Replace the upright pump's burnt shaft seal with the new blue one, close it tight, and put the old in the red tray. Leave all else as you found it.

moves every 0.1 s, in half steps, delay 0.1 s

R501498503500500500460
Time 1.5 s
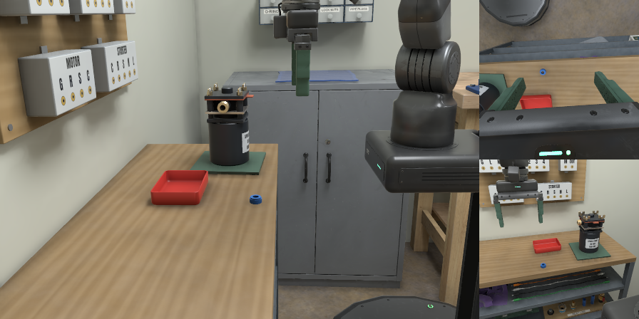C518 R525533453500600500495500400110e589430504

R498498508500498500460
R493496519500496500460
R488494539500492500500
R480492559500488500460
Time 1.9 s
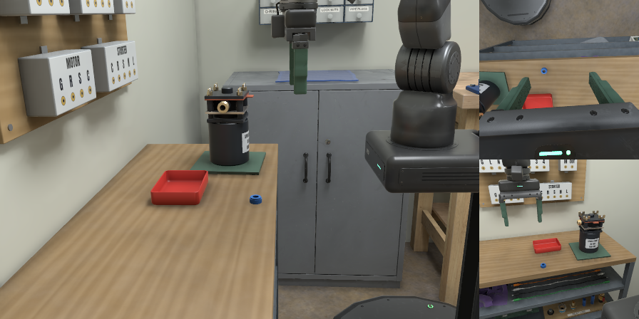C518 R524532457500600500498500400072e589429505

R473492578500484500475
R466490593500480500500
R463488600500478500500
R461488603500476500500
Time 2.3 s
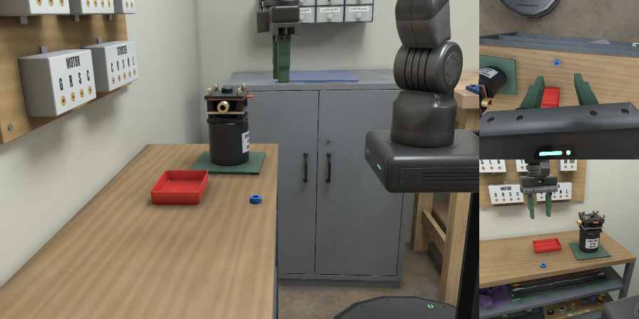C518 R517530476500600500512500401047e589428512

R461488603500476500500
R463488604502478501500
R463488604502478501500
R463488604502476501500
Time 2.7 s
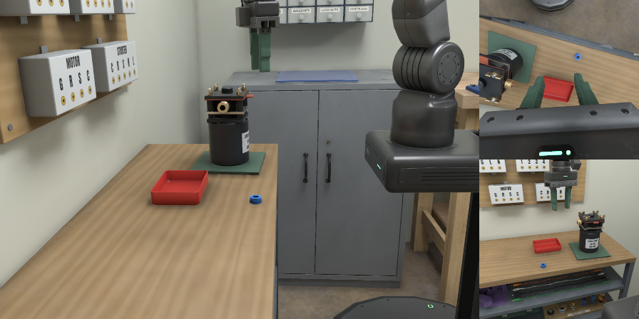C518 R508528498501600499529499404047e588427518

R461488603502476501500
R461488603502478501500
R461488603502478501500
R462488601502476501500
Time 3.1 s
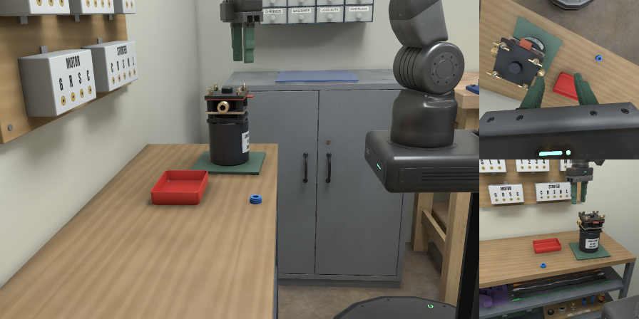C518 R500525520500600499545499411047e584428522

R466490593502478501500
R470490579502482501500
R477492560502486501500
R484494541500492500500
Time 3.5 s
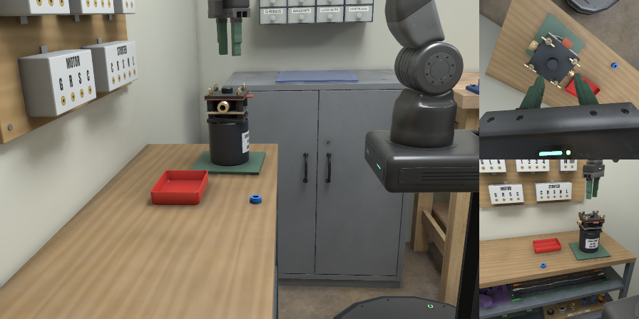C518 R493524537500600500557500418047e578430526

R494496522500496500500
R498498508
hold
hold
hold
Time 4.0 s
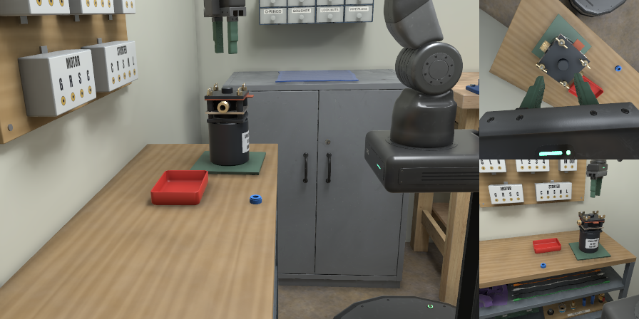C518 R492523540500600500559500419047e576430527

hold
hold
R504498500
hold
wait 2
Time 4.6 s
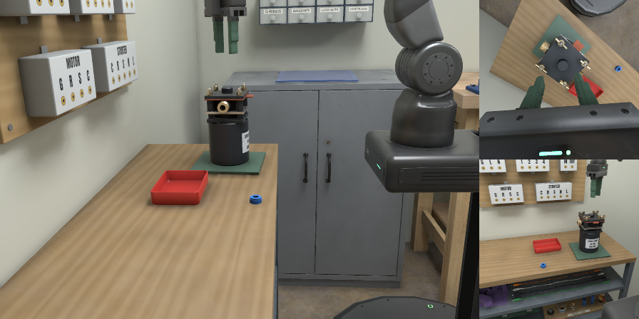C518 R492523540500600500559500419047e577430527

R501510503500500500460
R501522507500500500460
R500532513500500500460
R498540517
R499544520
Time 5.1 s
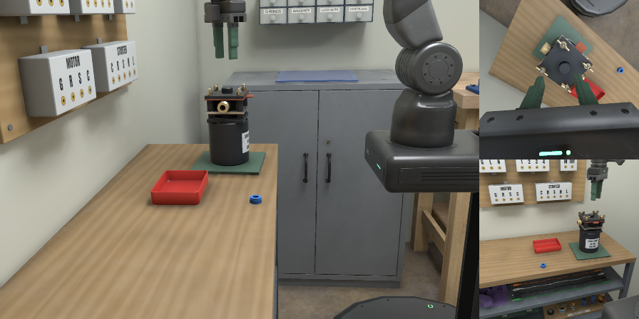C518 R492530543500600499559499419025e573431527

R498544517502500501475
R499544515
R500544513
R500538509
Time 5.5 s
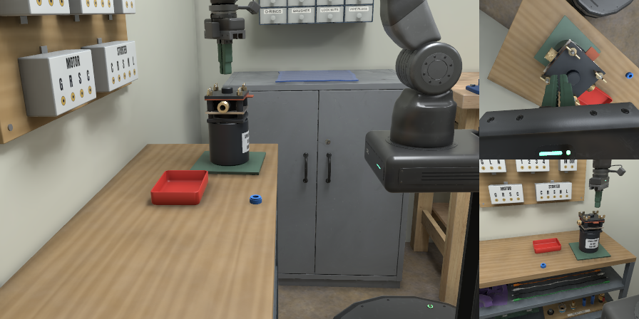C518 R491539546500600500559500419003e568433528

R500528504
R495514515
R485502531
R477498533
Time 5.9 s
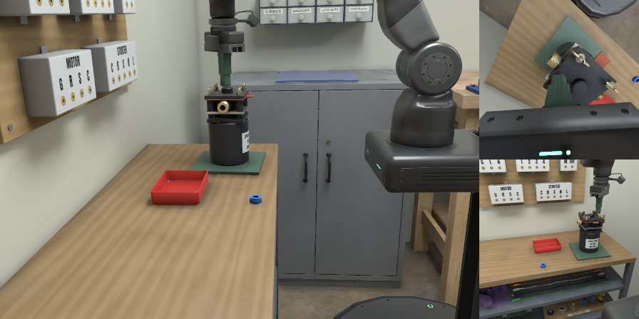C518 R489544550500600500559500419000e564435530

R473500527
R468498511
R464498491
R467498477
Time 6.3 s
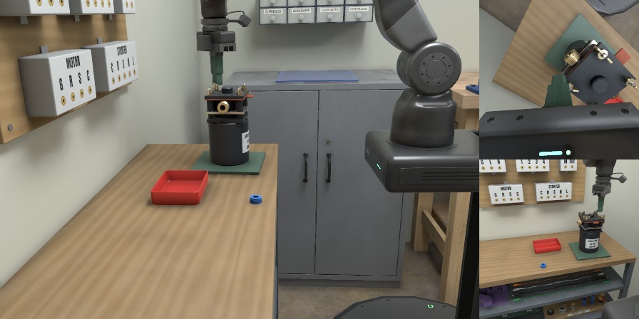C518 R483544552501600500559500419000e559437531

R474498467
R503500448
R536498440
R563496475
